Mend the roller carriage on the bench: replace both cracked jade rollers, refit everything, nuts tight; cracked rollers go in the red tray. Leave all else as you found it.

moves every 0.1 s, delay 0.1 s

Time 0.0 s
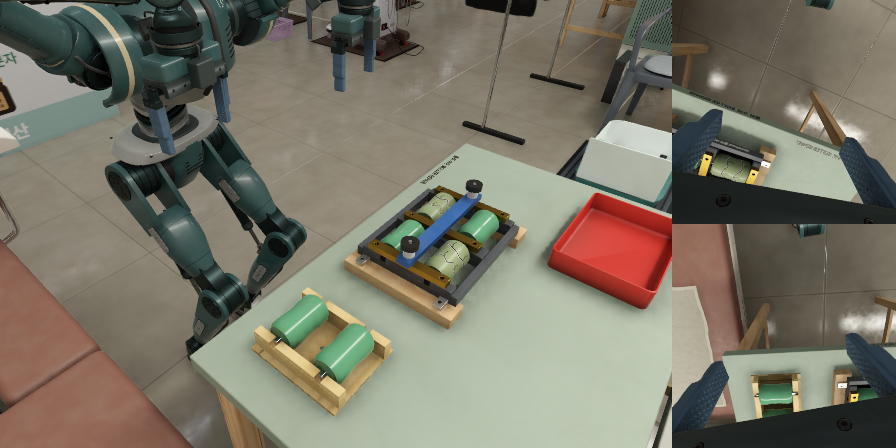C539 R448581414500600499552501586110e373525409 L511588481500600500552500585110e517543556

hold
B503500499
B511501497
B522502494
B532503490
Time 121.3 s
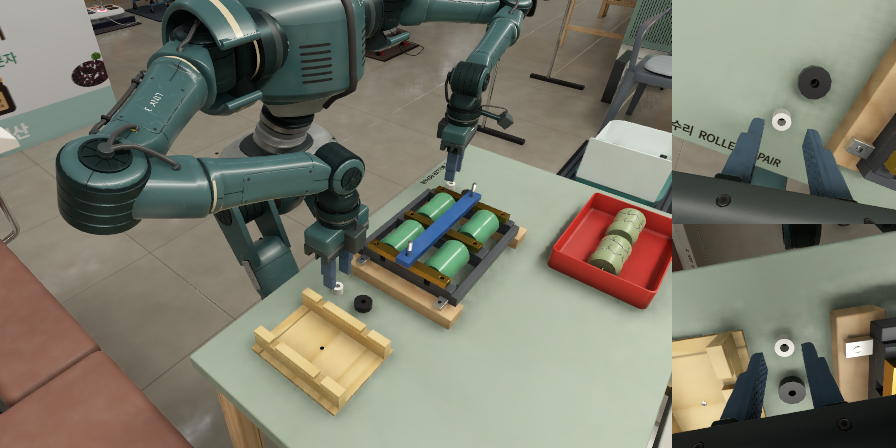C539 R502638391500600499561500579034e440564353 L566638471500600500451500413037e601567536

hold
hold
L500500500
R500501500
R500505500 L500505500
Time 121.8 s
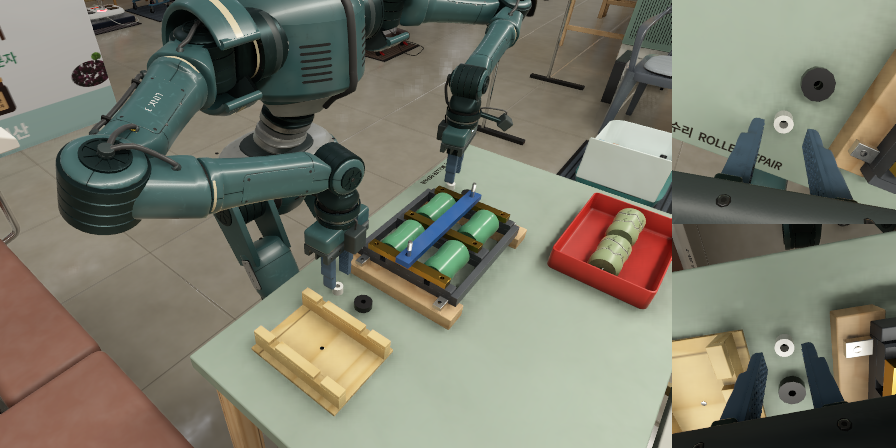C539 R502638391500600499561500579034e440564353 L566639472500600500451500413037e601567536

R500511500 L500511500
R500514500 L500514500
R500514500 L500515500
R500511501 L500511500e501501497
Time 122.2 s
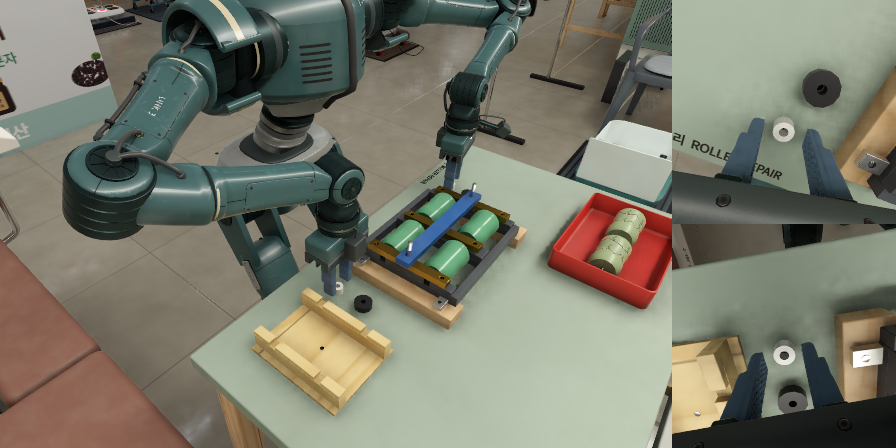C539 R502643391500600499561500579034e441566354 L566644472500600500451500413037e601569536

R500507500 L500507500
hold
hold
hold
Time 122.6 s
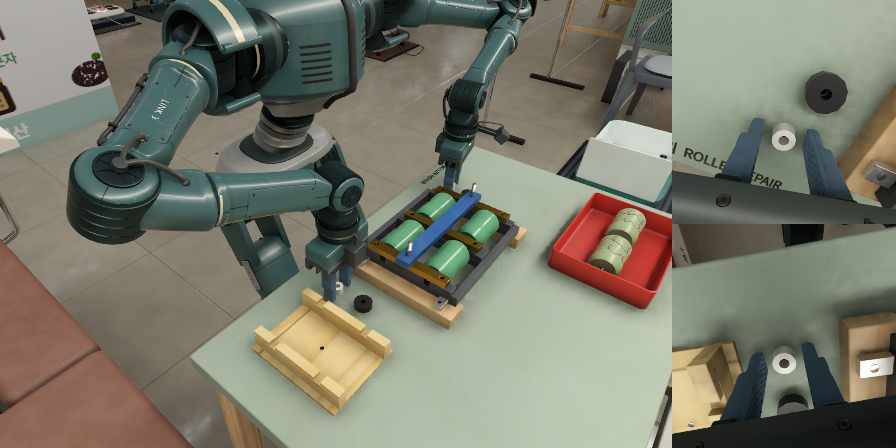C539 R502646391500600499561500579034e442568354 L566647472500600500451500413037e601570535

R500500500500500500482 L500500500500500499478
hold
hold
hold
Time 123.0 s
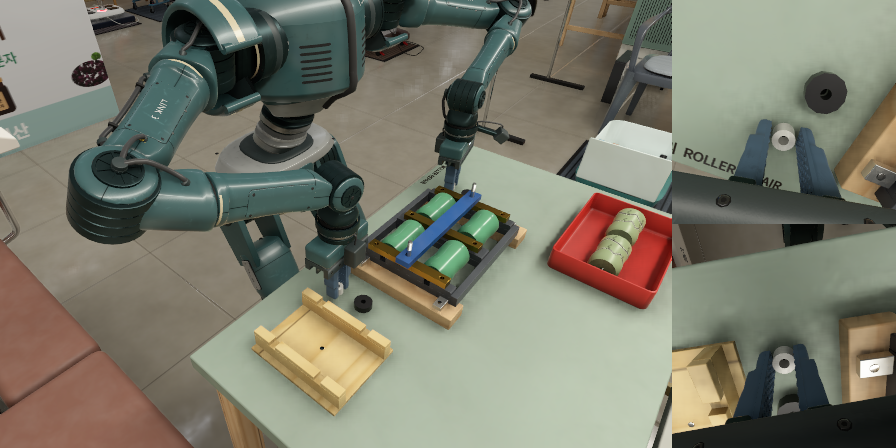C539 R502646391500600499561500579018e441568354 L566647472501600500451500413020e601570535

hold
hold
R500497500500500500497 L500497500500500500496
R500491500 L500492500
R501481500500499500500 L500482498500499500500
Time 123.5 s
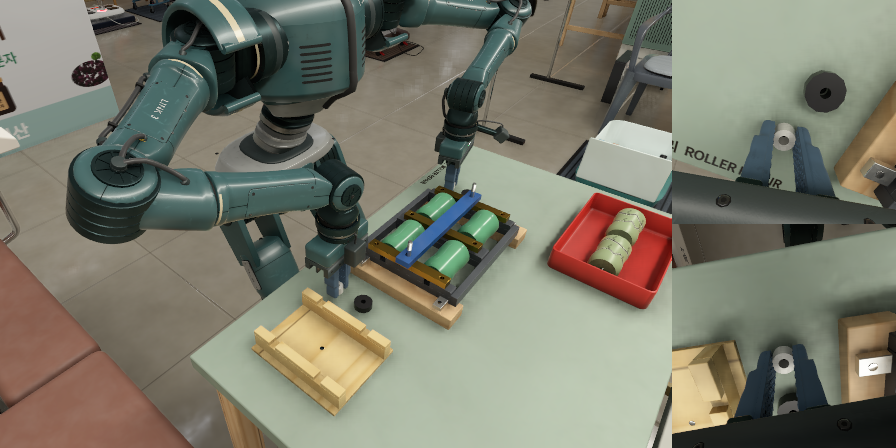C539 R502645391500600499561500579018e441567354 L566646472500600500451500413018e601570535

R502470500500498500500 L500470495500496501500
R507462501500497500500 L501462488500493501500
R515457502500495500500 L501460478500490500500
R524460502500493500500e523481497 L501463469500489500500
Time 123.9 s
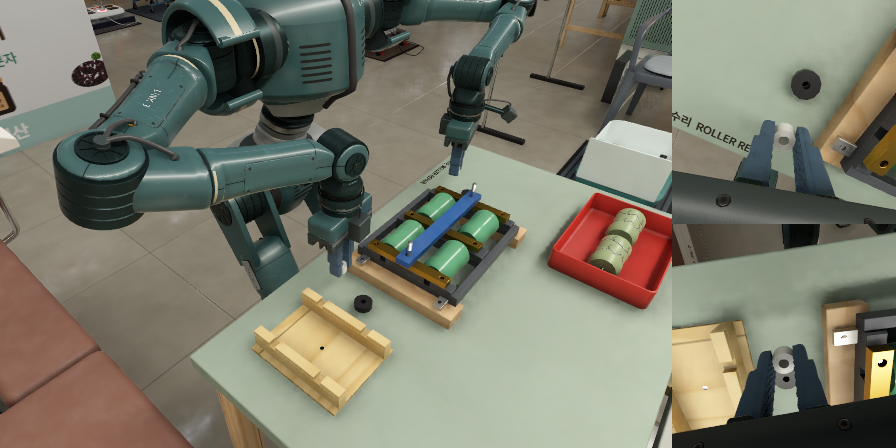C539 R504630391501600499558500581018e441563353 L566632468500600500458500409018e602565534

R534467503500492500500 L502469461500488500500
R541477505500491500500 L503477456500487500500e505488457
R543489506500491500500 L503485455500487500500e502492457
R538497504500492500500 L502492461500489500500e499495462
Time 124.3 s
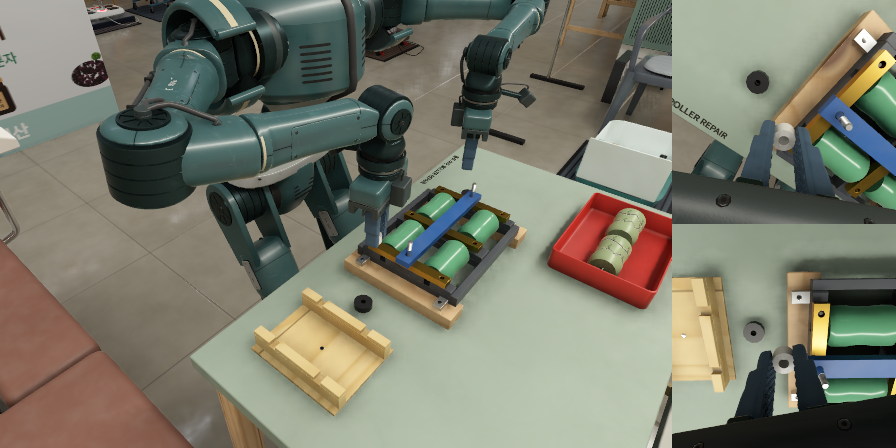C539 R520617393501600499547500588018e455556353 L567619450500600500476500403018e604560518

R528501503500494500500 L501499471500491500500
R518503502500496499500 L501502481499493500500
R510503502 L500503489
R505502501 L500502495
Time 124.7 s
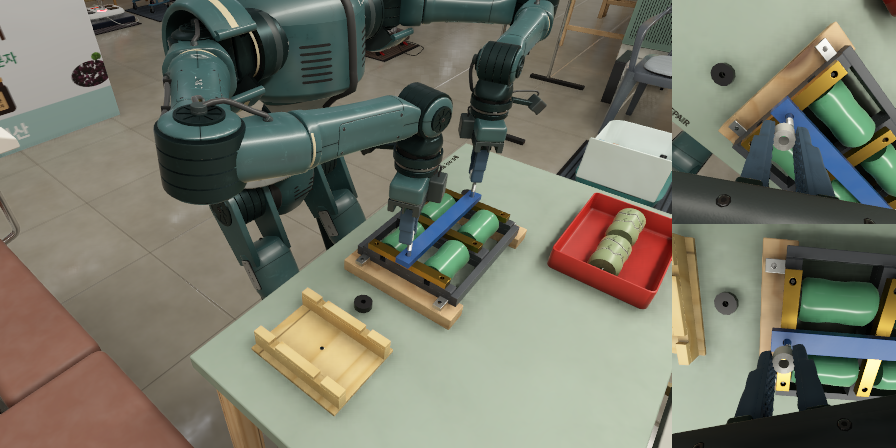C539 R531618394501600500540500592018e467556354 L568619438500600500489500401018e603559505

R502501500500500500500
L501500500
hold
L500500500
L500501500
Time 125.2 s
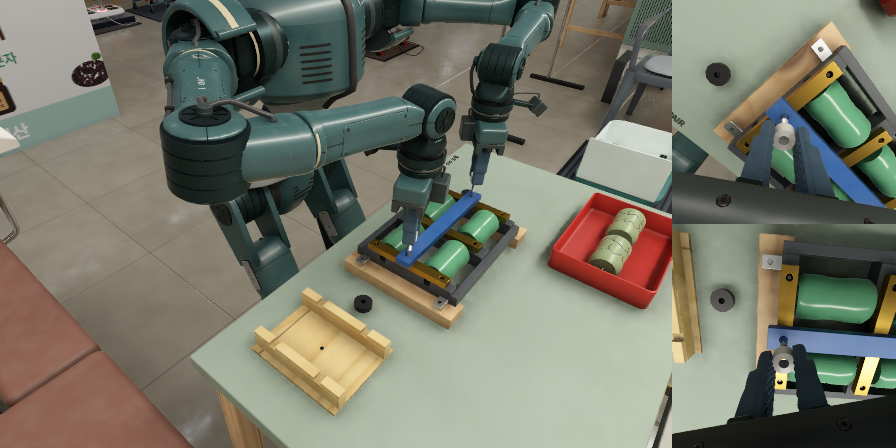C539 R532618394501600500540500592018e469556355 L568619438500600500489500401018e603559504

R500502500 L500503500
R500504500 L500504500
R500505500 L500505500
R500505500 L500505500
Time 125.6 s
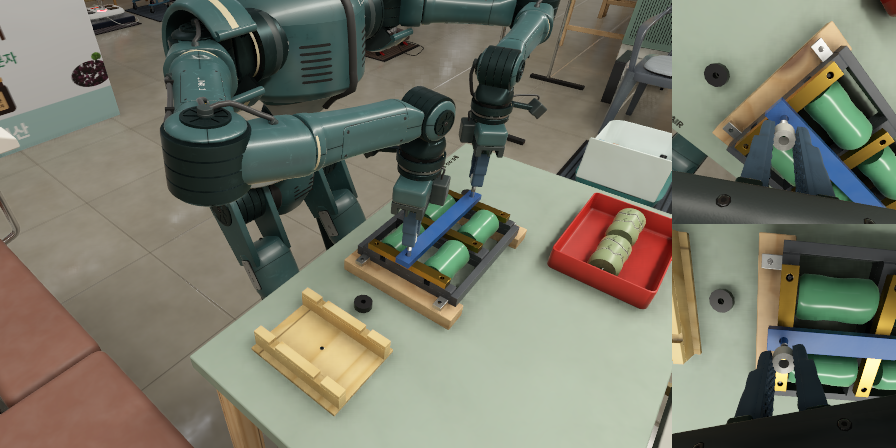C539 R532619394501600500540500592018e469556355 L568620438500600500489500401018e603560504

R500505500 L500505500
R500505500 L500505500
R500505500 L500505500
R500505500 L500505500
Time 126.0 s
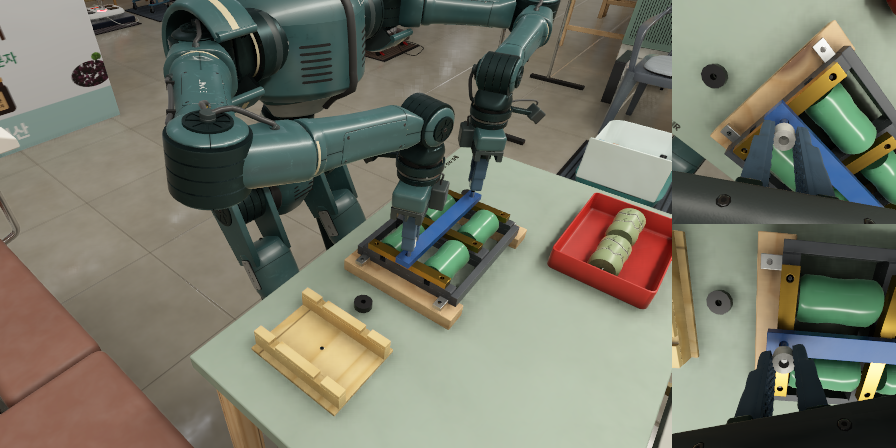C539 R532622394501600500540500592018e469558355 L568623438500600500489500401018e603561504

R500505500 L500505500
R500505500 L500505500
R500505500 L500505500
R500504500 L500504500
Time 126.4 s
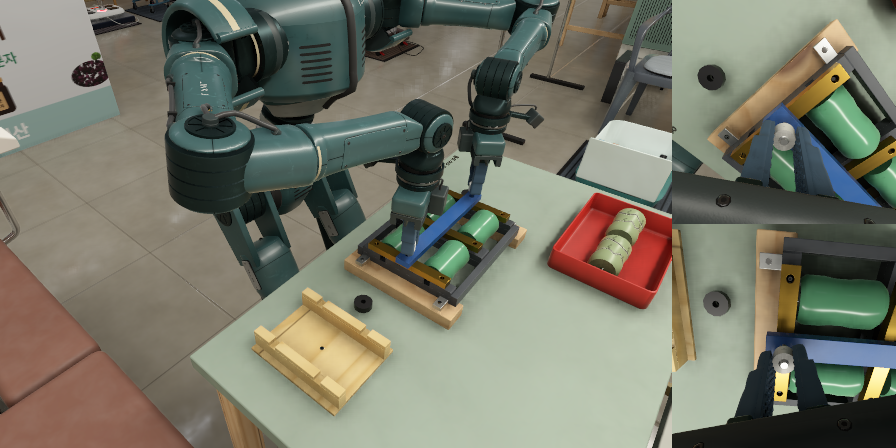C539 R532624394501600500540500592018e469559355 L568625438500600500489500401018e603562504

hold
hold
hold
R500503500 L500503500
R500506500 L500507500
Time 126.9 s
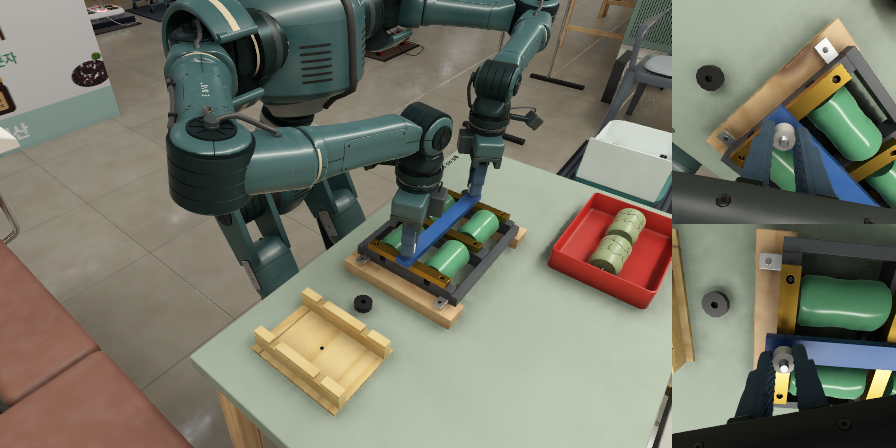C539 R532625394501600500540500592018e469559355 L568626438500600500489500401018e603562504

R500507500 L500507500
R500505500 L500504500
L500502500
hold
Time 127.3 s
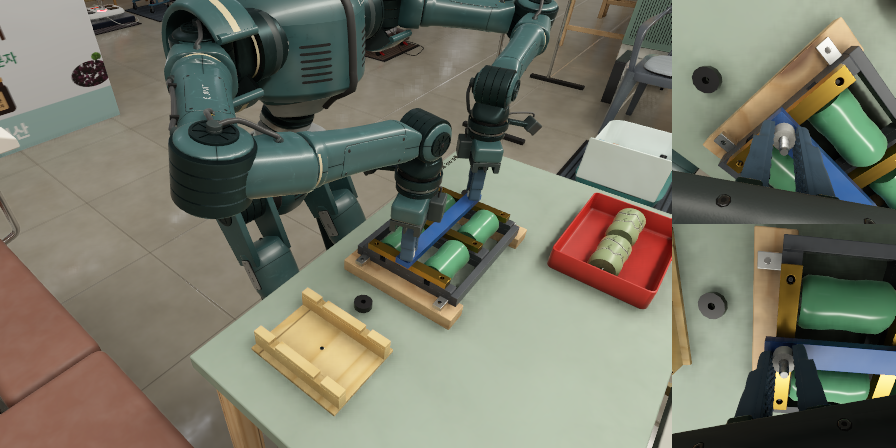C539 R532627394501600500540500592018e469560355 L568628438500600500488500401018e603564503

hold
R500501500500500500527 L500501500500500500526
L500500500
R500500500
R500498500 L500499500
